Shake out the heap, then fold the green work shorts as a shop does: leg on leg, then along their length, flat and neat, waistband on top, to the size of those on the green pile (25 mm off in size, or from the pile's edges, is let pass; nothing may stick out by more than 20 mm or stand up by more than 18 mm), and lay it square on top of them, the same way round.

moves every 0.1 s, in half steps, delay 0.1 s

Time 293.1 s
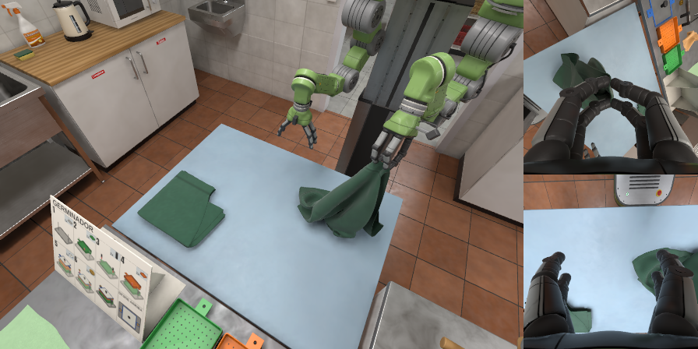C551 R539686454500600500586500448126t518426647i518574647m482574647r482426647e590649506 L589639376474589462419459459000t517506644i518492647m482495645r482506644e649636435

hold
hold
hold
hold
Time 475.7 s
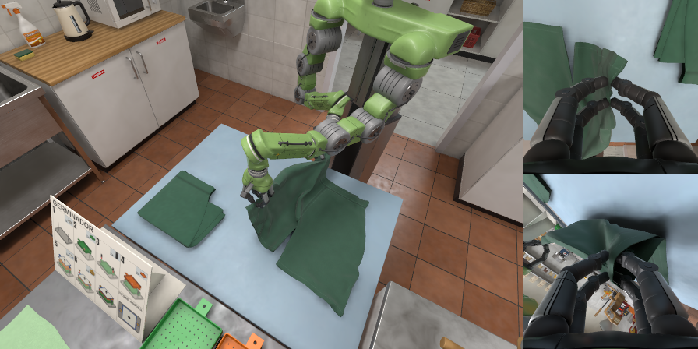C551 R566702442470556423572567521000t519492648i518506648m482506648r482491648e560701555 L500687377500600500414500551000t519505646i518489645m482492645r482506646e561650416

R501498502
hold
hold
hold
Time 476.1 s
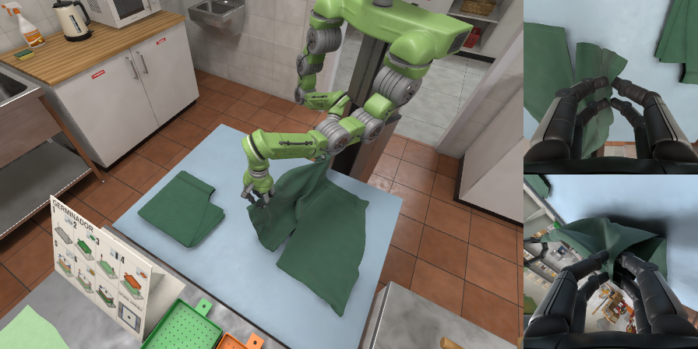C551 R566702442470556423572567521000t519492648i518506648m482506648r482491648e560701555 L499687377500600500414500551000t519505646i518489645m482492645r482506646e561650416

R504498502
R506498506
R506496506
L502496503
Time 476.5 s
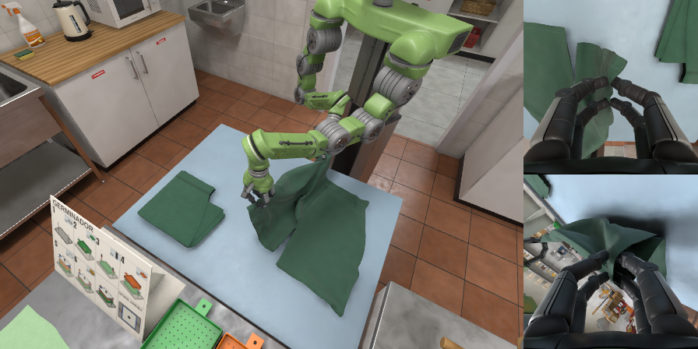C551 R566702443470556423572567521000t519492648i518506648m482506648r482491648e560701555 L499687377500600500414500551000t519505646i518489645m482492645r482506646e561650416

R502498503
hold
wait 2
R503500501 L501500502
Re499492506
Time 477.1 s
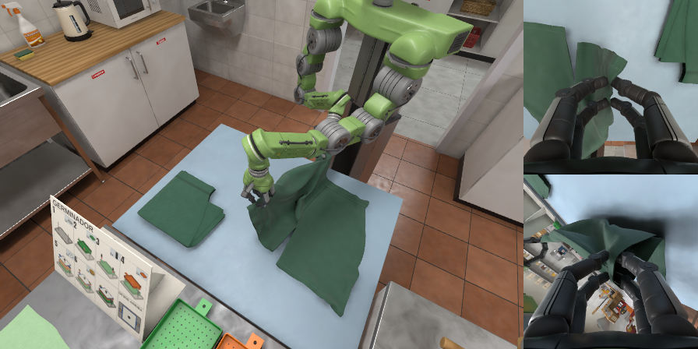C551 R567702443470556423572567521000t519492648i518506648m482506648r482491648e560701555 L499687377500600500414500551000t519505646i518489645m482492645r482506646e561650416

R501500502e498484508
Re496474512 L503498501e503490501
Re495468515 Le503490501
Re495464515 Le501492502
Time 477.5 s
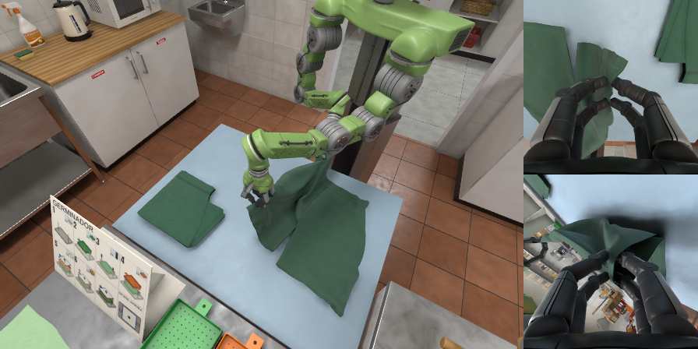C551 R566702443470556423572567521000t519492648i518506648m482506648r482491648e559696557 L499687377500600500414500551000t519505646i518489645m482492645r482506646e561648416

Re495462515 Le501494502
Re495460515 Le501490502
Re496458512 Le501488502
Re496460512 Le504488502
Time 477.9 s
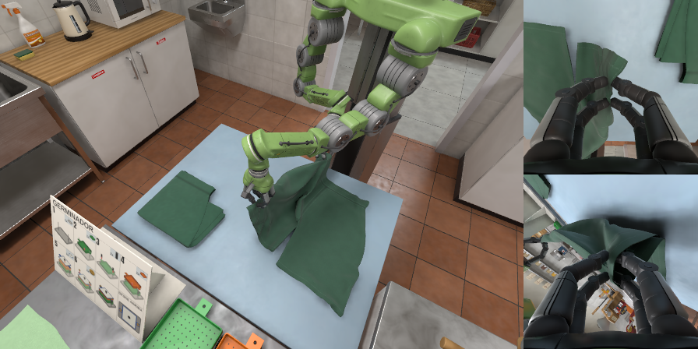C551 R566702443470556423572567521000t519492648i518506648m482506648r482491648e558688560 L499687377500600500414500551000t519505646i518489645m482492645r482506646e562646416

Re498462511 Le504488502
Re498464508 Le501488502
Re499466506 Le501486502
Re499472506 L501496502e501488502
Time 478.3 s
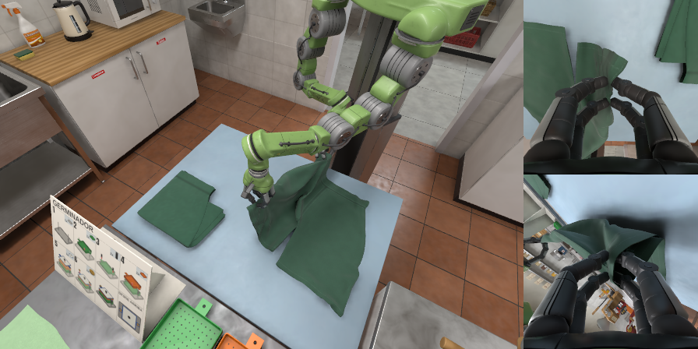C551 R566702443470556423572567521000t519492648i518506648m482506648r482491648e557680562 L499687377500600500414500551000t519505646i518489645m482492645r482506646e563643417

Re499480503 Le501490502
R501496502e500488504 Le501494502
hold
hold
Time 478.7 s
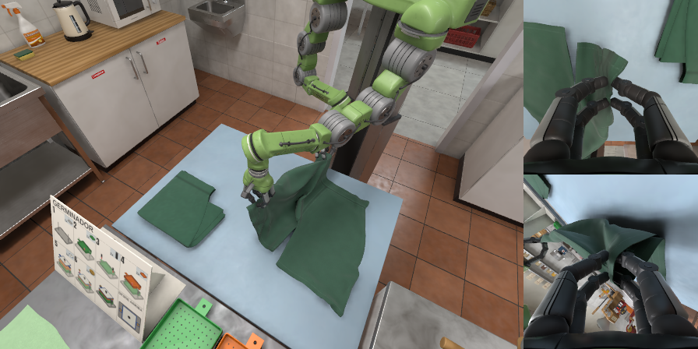C551 R566702443470556423572567521000t519492648i518506648m482506648r482491648e557677562 L499687377500600500414500551000t519505646i518489645m482492645r482506646e563642417

hold
R504498502
hold
hold
hold
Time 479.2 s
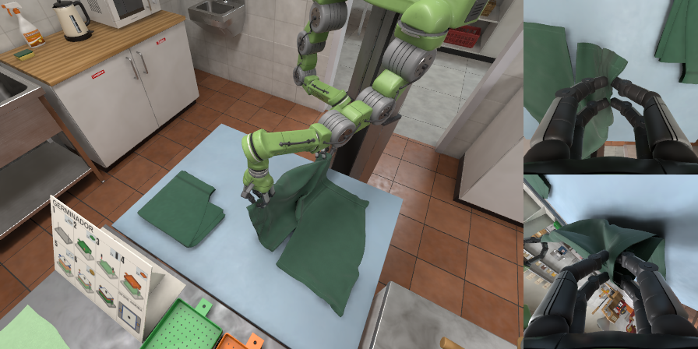C551 R567702443470556423572567521000t519492648i518506648m482506648r482491648e557677562 L499687377500600500414500551000t519505646i518489645m482492645r482506646e563642417

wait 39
R509494492500488512500 L517484489
R518488479502476522500 L530472476500502500500
R523484476502472525500 L536470470
R525484479501472523500 L537472469
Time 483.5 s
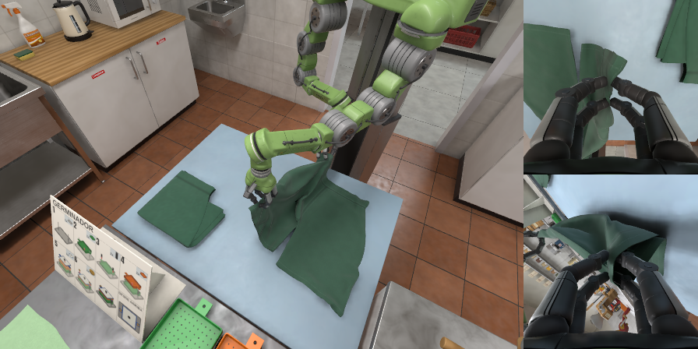C551 R569700439474554420559575530000t519492648i518506648m482506648r482491648e558678560 L504683373500600500414500552000t519505646i518489645m482492645r482506646e565640415

R524486482499472524500 L539474468
R523488480499474524500 L538476471
R523488480498474527500 L537480469
R526490481497474525500 L537482469
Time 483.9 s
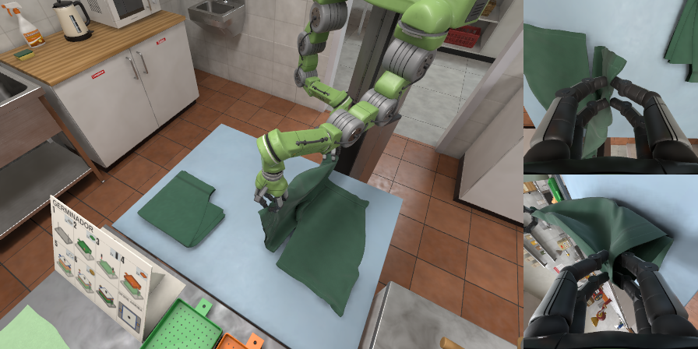C551 R574698435480550416541583539000t519492648i518506648m482506648r482491648e559678559 L511678367500600500414500551000t519505646i518489645m482492645r482506646e569637413

R526492481497474525500e502498496 L539484468e519482488
R525494479497474525500e506502491 L539486468e520478490
R525496479497474525500e506504491 L539490468e520480490
R526498481497476525500e505506490 L540494470e519488488
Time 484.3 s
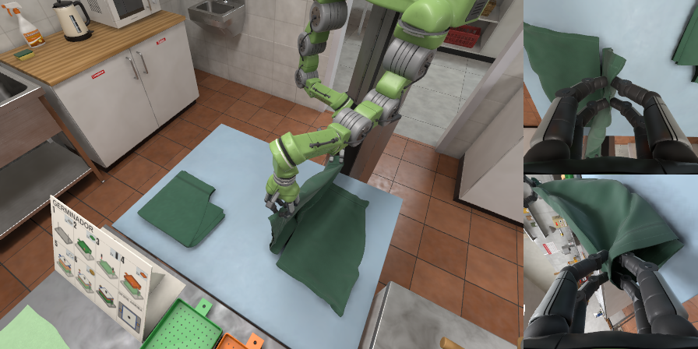C551 R579696430487545412516589543000t519492648i518506648m482506648r482491648e560679557 L519676359500600500414500551000t519505646i518489645m482492645r482506646e574634410

R525496479497480525500e506504484 L539494468
R525500479502482525500e507506477 L537498469497500499500
R525502479503484524500 L539500468
R526502481503486524500 L539504468
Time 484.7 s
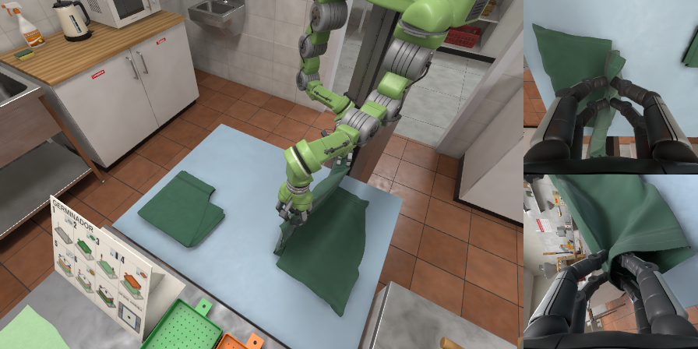C551 R584696425492543410492590544000t519492648i518506648m482506648r482491648e561680552 L527675352500600499414500551000t519505646i518489645m482492645r482506646e578633407

R526502481502486525500 L538506471498500501500
R525504479502486525500 L538510471
R525506479502486525500 L538512471
R524510482504484526500 L536512470497500499500
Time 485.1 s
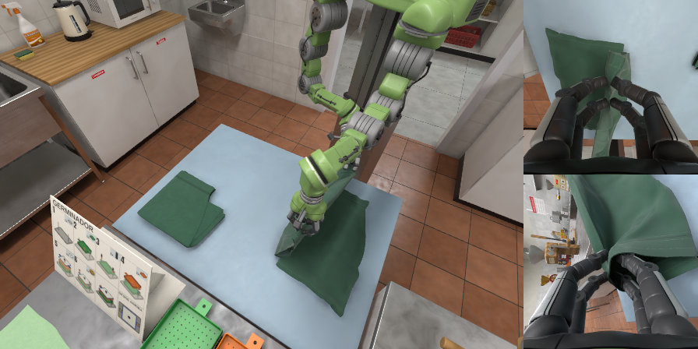C551 R590697420493543410472586543000t520492648i518506648m482506648r482491648e563681546 L535678345499600499414500551000t519505646i518489645m482492645r482506646e582635405

R524510482504484526500 L536516470
R523512483503486524500 L537520472
R523512483502486525500 L535522473498500501500
R523514483502484525500 L535524473
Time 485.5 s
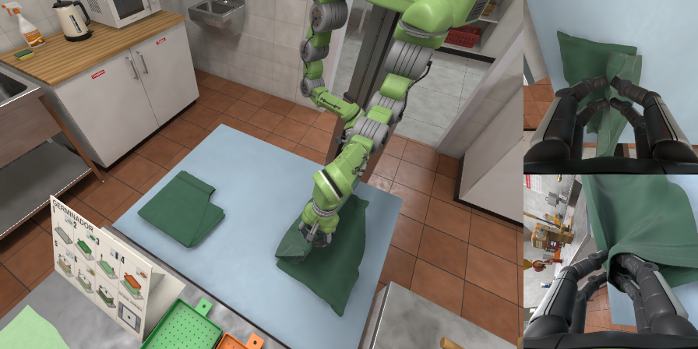C551 R595700416494544411452577541000t520492648i518506648m482506648r482491648e566681541 L543682338499600498414500552000t519505646i518489645m482492645r482506646e585637402

R524514482502484525500 L535526473
R523516483502484525500 L533528474497500499500
R521518484502486525500 L532530475496500500500
R519520485502486525500 L532532475
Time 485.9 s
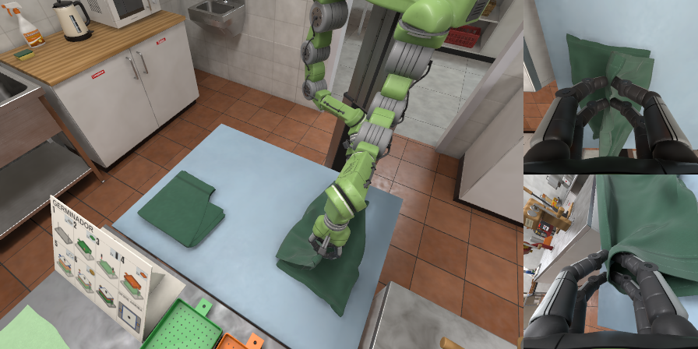C551 R599704411496545411434566536000t520492648i518506648m482506648r482491648e568681536 L550688332499600497414501552000t519505646i518489645m482492645r482506646e588640400

R519520485502484525500 L530534476
R520520487502484522500 L530536476498500501500
R520522487502484522500 L528538477
R519522485502486525500 L528540477
